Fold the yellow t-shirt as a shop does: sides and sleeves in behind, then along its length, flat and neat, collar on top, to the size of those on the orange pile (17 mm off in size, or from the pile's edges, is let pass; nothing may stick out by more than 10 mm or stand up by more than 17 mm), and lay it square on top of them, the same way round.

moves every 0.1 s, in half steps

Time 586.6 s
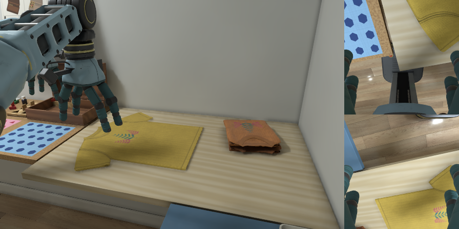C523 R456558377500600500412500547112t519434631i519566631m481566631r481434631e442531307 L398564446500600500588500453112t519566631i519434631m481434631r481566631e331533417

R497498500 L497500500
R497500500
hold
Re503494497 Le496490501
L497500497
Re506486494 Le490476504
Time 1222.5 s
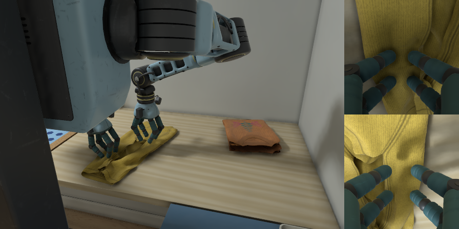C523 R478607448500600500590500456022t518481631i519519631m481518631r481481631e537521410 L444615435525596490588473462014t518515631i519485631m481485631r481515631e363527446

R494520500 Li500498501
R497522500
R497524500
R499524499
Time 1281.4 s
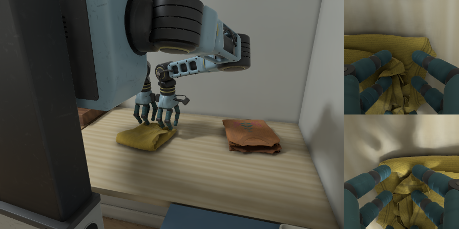C523 R496610482501600503454504411024t518480631i519520631m481520631r481480631e544531426 L471610495502600504545496589023t518520631i519480631m481480631r481520631e399530480

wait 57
R499500499
L499502499
R497504497 L499504499
R499504496 L499506499
R500506497 L500504497
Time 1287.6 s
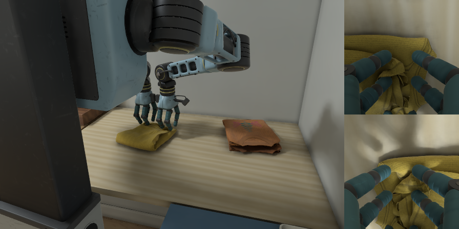C523 R495611482501600503454504411024t518480631i519520631m481520631r481480631e543532426 L471611495502600504545496589023t518520631i519480631m481480631r481520631e399531480

L500502500
R503502503 L501500501
R503500506501500499500 L503500506
R503500509 L504500507501500499500
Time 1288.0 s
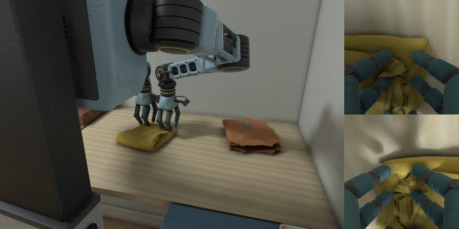C523 R496611482501600503454504411024t518480631i519520631m481520631r481480631e543532426 L471611495502600503545496589023t518520631i519480631m481480631r481520631e399531480

R504498510 L504500510
R506498511501500499500 L506500511
R508500514 L507500513503500500500
R508500514504500499500 L508500514504500499500
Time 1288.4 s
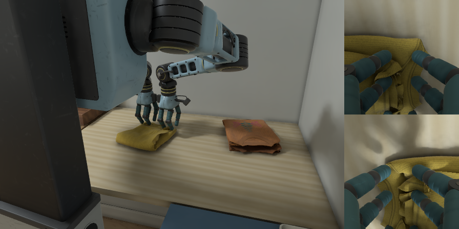C523 R497611484502600504454504411024t518480631i519520631m481520631r481480631e542532427 L472611497502600504545496589023t518520631i519480631m481480631r481520631e401531480

R510500516 L510500516
R508500517 L508500517
R508500517501500499500 L508502517501500499500
R508502517503500497500 L508502517503500497500
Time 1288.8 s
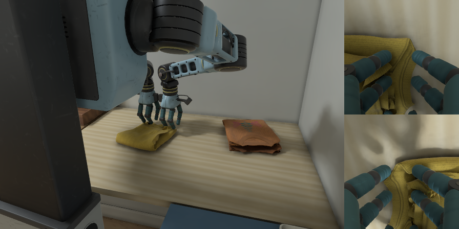C523 R498612488503600505454506411024t518480631i519520631m481520631r481480631e541532428 L474612501503600505545494589023t518520631i519480631m481480631r481520631e403531480

R507502516 L507502516
R508500514504500499500 L506500514504500499500
R506500511 L504500510
R506500509 L504500510
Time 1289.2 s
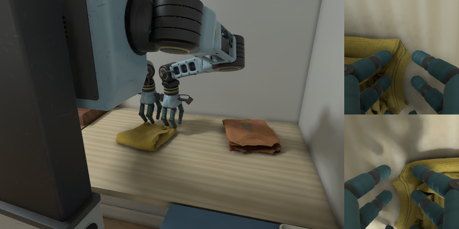C523 R500612491504600507454508411024t518480631i519520631m481520631r481480631e540532428 L476612504504600507545492589023t518520631i519480631m481480631r481520631e404532479

R504500507 L504500507
R503500506501500499500 L503500506501500499500
L501500501
L500500500
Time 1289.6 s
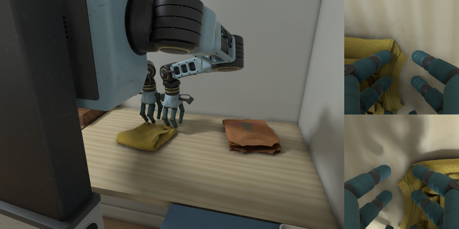C523 R501612492504600508455509411024t518480631i519520631m481520631r481480631e540532428 L476612505504600508545491589023t518520631i519480631m481480631r481520631e405532479

hold
hold
R500490500 L500488500
R500480503499500501500 L501480501
R501472504 L503470503499500501500
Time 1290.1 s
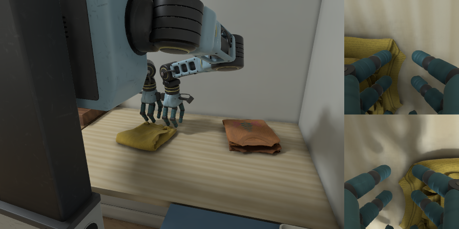C523 R501611493504600508454509411024t518480631i519520631m481520631r481480631e540531429 L477611505504600508545491589023t518520631i519480631m481480631r481520631e405531479

R500468503 L501470501
R500468500499500501500 L503468500
R499468496 L500468497499500501500
R494466489496500501500 L496466490496500501500
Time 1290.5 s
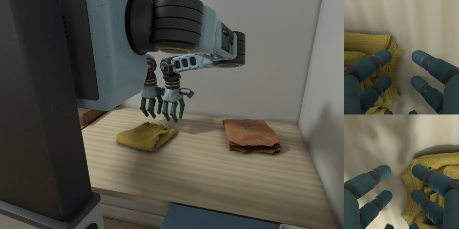C523 R501607493503600507454508411024t518480631i519520631m481520631r481480631e541529429 L477607506504600507545492589023t518520631i519480631m481480631r481520631e405529480

R490464479 L490464479
R483464466496500501500 L483464466496500501500
R478466455496500501500 L478464455497500503500
R474474447 L474472447497500503500
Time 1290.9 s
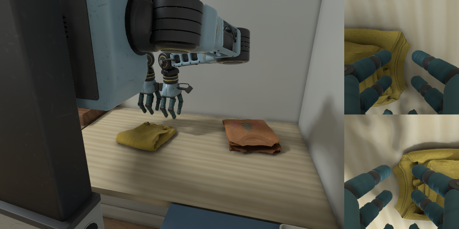C523 R498600489502600505454505411024t518480631i519520631m481520631r481480631e544527428 L475600501503600505545494589023t518520631i519480631m481480631r481520631e401526481

R472482443 L472482443496500501500
R472490440499500501500e516492490 L469490440e467490504
R470494437 L468494439
R467496435 L467496435
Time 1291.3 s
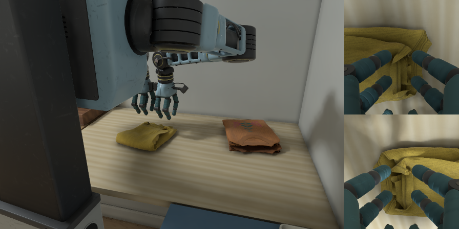C523 R494598479502600504454505411024t518480631i519520631m481520631r481480631e547525425 L470598491502600504545496589023t518520631i519480631m481480631r481520631e394524482

R467498432 L465496430
R465498430 L465498430
R467498432 L465498430
R468498433 L468500433
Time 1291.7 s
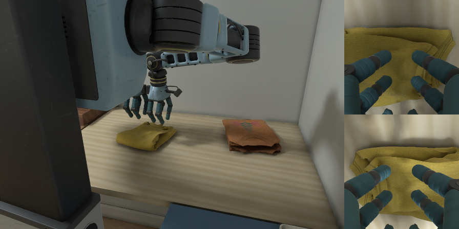C523 R488597467502600504454505411024t518480631i519520631m481520631r481480631e549526424 L464597480502600504545496589023t518520631i519480631m481480631r481520631e388524482

R470500437 L468500436
R471502442 L471502442
R474504445 L474504445500500500500
R476508450 L476508450
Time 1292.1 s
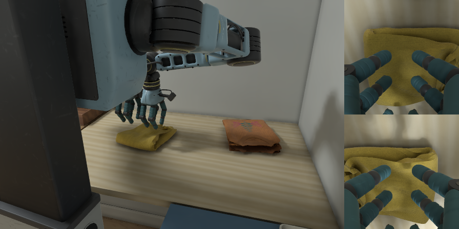C523 R482598457502600504454504411024t518480631i519520631m481520631r481480631e549527423 L458597470502600504545496589023t518520631i519480631m481480631r481520631e384525481

R478510455 L478512455
R481514460500500500500 L481514460
R482514464 L482514464501500501500
R485512467501500499500 L485512467
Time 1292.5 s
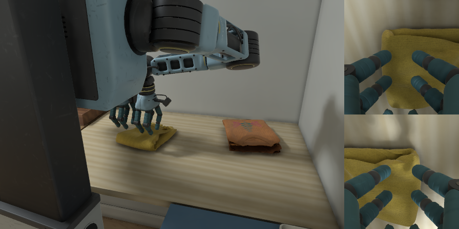C523 R479600450502600504454505411024t518480631i519520631m481520631r481480631e548530423 L455600463502600504545495589023t518520631i519480631m481480631r481520631e382527481

R486510472 L488510470
R488510473 L488510473501500499500
R489510477 L489510477
R492506483 L492506483
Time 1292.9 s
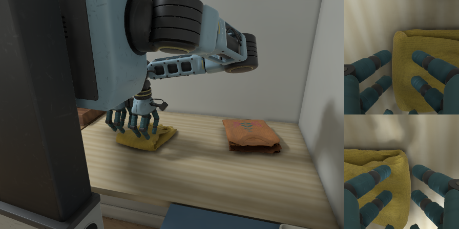C523 R477601446503600505454505411024t518480631i519520631m481520631r481480631e547532423 L453601459502600505545494589023t518520631i519480631m481480631r481520631e381529480

hold
L499500496
hold
hold
R500504500 L499504499
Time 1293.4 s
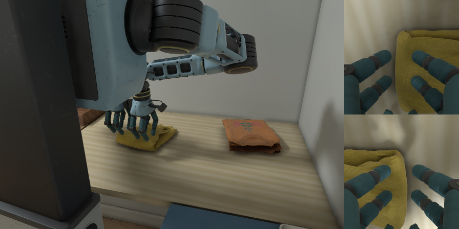C523 R476602445502600505454505411024t518480631i519520631m481520631r481480631e547532423 L452602457503600505545494589023t518520631i519480631m481480631r481520631e381529480

R500508500 L499508499
R500512500 L500512500e504498501
R499516501 L500514500
R500520503 L499518501
